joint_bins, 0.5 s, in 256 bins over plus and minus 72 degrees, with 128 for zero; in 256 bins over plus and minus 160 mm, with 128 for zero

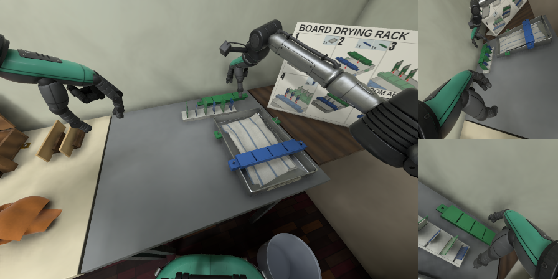R joints 99 20 -69 59 62 -66 20, 751 -86 76, 0 0 -100, 96 29 0, 96, tips 15 -12 123, 24 105 124, 7 106 126, -10 40 66, -22 39 59. L joints 117 88 -75 130 105 -72 3, 435 236 177, -1 0 -100, -75 66 1, 48, tips 15 -16 124, 24 -78 126, 7 -78 125, -10 -40 66, -21 -39 59. Torso joints 124. Base. Head 1 32. Camera 215 2 370, 65 2 -76, 2 -100 -1

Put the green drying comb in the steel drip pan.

122 124 128 119 127 136 122 255 128 128 128 128 128 128 128 128 128 128 128 128 128 128 128 128 128 128 128 128 128 128 126 128 128 128 128 128 128 128 128 128 128 128 128 128 128 128 128 128 128 128 128 128
